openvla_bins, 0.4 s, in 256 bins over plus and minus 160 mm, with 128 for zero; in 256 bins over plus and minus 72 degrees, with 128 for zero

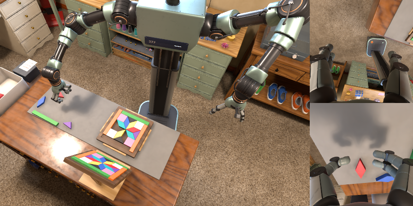R -588 -40 1324, -5 53 85, -52 71 -48, 48, tips 0 -33 130, 12 32 131, -12 32 131. L 355 59 1004, -6 54 84, -98 -18 5, 126, tips 0 75 145, 12 -74 147, -12 -74 147. Base. Camera 2084, 6 -54 -84

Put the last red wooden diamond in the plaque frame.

86 107 151 127 128 129 99 128 128 128 128 128 128 128 128 128 128 128 128 128 128 128 255 128 128 128 128 128 128 128 128 128 128 128 128
